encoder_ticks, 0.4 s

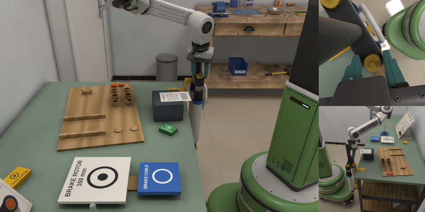R joints 40 75 123 120 -50 -59 -38, 239 -308 109, -18 -16 -97, -70 72 0, 41. Torso joints 597. Base. Camera 840 590 558, -36 -79 -49, -91 42 0
2505,2903,3450,3417,1479,1371,1615,41,597,0,0,2048

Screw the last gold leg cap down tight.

2450,2724,3354,3450,1620,1068,1133,41,595,0,0,2048
